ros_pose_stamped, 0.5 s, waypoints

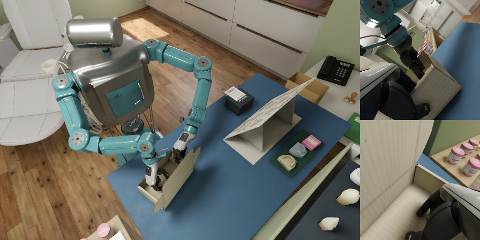R 647 -86 24, 18 40 -90, 41 -86 -30, 20, tips 15 23 124, 16 72 125, 6 43 75. L 608 32 39, 30 -28 -91, -27 89 -36, 0, tips 16 -38 122, 16 -62 124, 6 -45 60. Base. Camera 1011 -197 898, -54 33 -77, 58 81 -6
right_pose: {position: {x: 0.6472, y: -0.0862, z: 0.0242}, orientation: {x: -0.956, y: -0.188, z: -0.131, w: 0.184}}
right_gripper: {position: 0.0197}
right_thumb: {thumb_x: 0.0150, thumb_y: 0.0231, thumb_z: 0.1245}
right_index: {index_x: 0.0157, index_y: 0.0723, index_z: 0.1249}
right_middle: {middle_x: 0.0060, middle_y: 0.0433, middle_z: 0.0745}
left_pose: {position: {x: 0.6085, y: 0.0325, z: 0.0389}, orientation: {x: -0.161, y: 0.964, z: -0.168, w: 0.127}}
left_gripper: {position: 0.0000}
left_thumb: {thumb_x: 0.0156, thumb_y: -0.0383, thumb_z: 0.1218}
left_index: {index_x: 0.0159, index_y: -0.0616, index_z: 0.1243}
left_middle: {middle_x: 0.0064, middle_y: -0.0449, middle_z: 0.0604}
base: {forward: 0.0000, left: 0.0000, turn_left: 0.000}

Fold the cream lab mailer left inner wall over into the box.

right_pose: {position: {x: 0.6257, y: -0.0631, z: 0.0163}, orientation: {x: -0.942, y: -0.184, z: -0.080, w: 0.268}}
right_gripper: {position: 0.0078}
right_thumb: {thumb_x: 0.0152, thumb_y: 0.0317, thumb_z: 0.1245}
right_index: {index_x: 0.0149, index_y: 0.0648, index_z: 0.1252}
right_middle: {middle_x: 0.0060, middle_y: 0.0432, middle_z: 0.0747}
left_pose: {position: {x: 0.6109, y: 0.0326, z: 0.0148}, orientation: {x: -0.160, y: 0.968, z: -0.153, w: 0.114}}
left_thumb: {thumb_x: 0.0180, thumb_y: -0.0567, thumb_z: 0.1139}
left_index: {index_x: 0.0203, index_y: -0.0375, index_z: 0.1140}
left_middle: {middle_x: 0.0061, middle_y: -0.0457, middle_z: 0.0633}
base: {forward: -0.0001, left: 0.0001, turn_left: 0.001}
